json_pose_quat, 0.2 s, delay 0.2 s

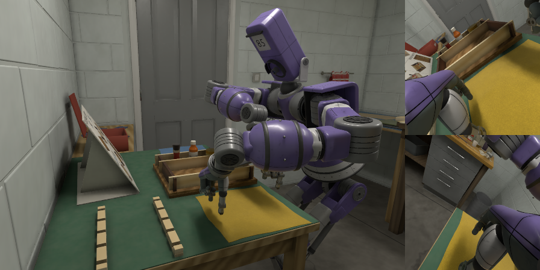R 313 262 74, 0 0 -100, -6 100 0, 38, tips 15 10 125, 15 83 125, 6 43 75, -10 40 66. L 507 303 40, 0 0 -100, -12 99 0, 38, tips 15 -10 124, 15 -83 125, 6 -44 74, -10 -40 66. Base. Camera 697 925 395, -23 -94 -23, -97 23 1
{"right": {"position": [0.313, 0.262, 0.074], "rotation": [0.001, 0.032, -0.999, 0.001], "gripper": 0.038, "thumb": [0.015, 0.010, 0.125], "index": [0.015, 0.083, 0.125], "middle": [0.006, 0.043, 0.075], "ring": [-0.010, 0.040, 0.066]}, "left": {"position": [0.507, 0.303, 0.040], "rotation": [0.001, 0.060, -0.998, -0.002], "gripper": 0.038, "thumb": [0.015, -0.010, 0.124], "index": [0.015, -0.083, 0.125], "middle": [0.006, -0.044, 0.074], "ring": [-0.010, -0.040, 0.066]}, "base": [0.000, 0.000, 0.000]}

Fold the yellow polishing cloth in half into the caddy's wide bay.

{"right": {"position": [0.302, 0.280, 0.035], "rotation": [0.002, 0.063, -0.998, -0.003], "index": [0.015, 0.084, 0.125]}, "left": {"position": [0.507, 0.304, 0.034], "gripper": 0.039, "ring": [-0.011, -0.040, 0.066]}}
